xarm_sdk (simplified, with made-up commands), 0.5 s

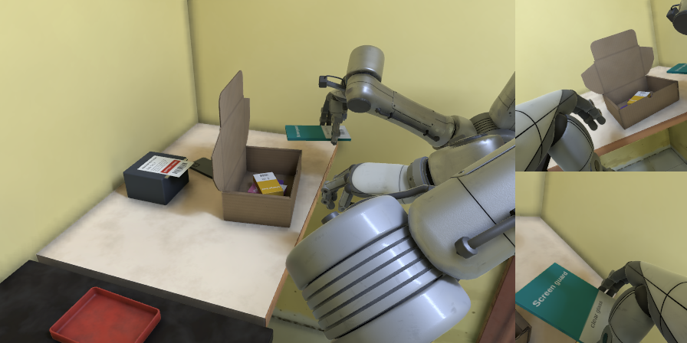R 522 -347 108, 13 4 -99, 35 -94 1, 80, tips 11 2 134, 26 99 135, 7 99 135, -11 47 60. L 410 17 126, 25 -31 -91, -97 -4 -26, 69, tips 12 -8 134, 26 -93 135, 6 -93 135, -11 -44 71. Base. Camera 378 637 544, 29 -82 -50, -94 -33 -1
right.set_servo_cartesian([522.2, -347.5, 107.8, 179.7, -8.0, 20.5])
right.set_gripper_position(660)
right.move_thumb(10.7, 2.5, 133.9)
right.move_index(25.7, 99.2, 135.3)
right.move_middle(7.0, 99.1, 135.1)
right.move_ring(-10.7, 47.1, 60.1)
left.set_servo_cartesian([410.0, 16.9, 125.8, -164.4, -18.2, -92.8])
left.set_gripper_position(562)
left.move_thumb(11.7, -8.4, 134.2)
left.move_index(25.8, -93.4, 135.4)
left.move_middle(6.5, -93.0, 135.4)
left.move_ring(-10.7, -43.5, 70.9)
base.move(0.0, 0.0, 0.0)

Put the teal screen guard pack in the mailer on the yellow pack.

right.set_servo_cartesian([563.4, -285.0, 154.4, 180.1, -8.0, 52.5])
right.set_gripper_position(539)
right.move_thumb(9.7, 12.6, 134.9)
right.move_index(25.3, 94.9, 135.6)
right.move_middle(6.9, 93.8, 134.6)
right.move_ring(-10.6, 47.1, 60.1)
left.set_servo_cartesian([409.9, 16.7, 125.6, -164.4, -18.2, -92.8])
left.move_thumb(11.5, -7.9, 133.4)
left.move_index(25.8, -93.3, 135.4)
left.move_middle(6.4, -93.3, 135.4)
left.move_ring(-10.8, -43.9, 70.4)
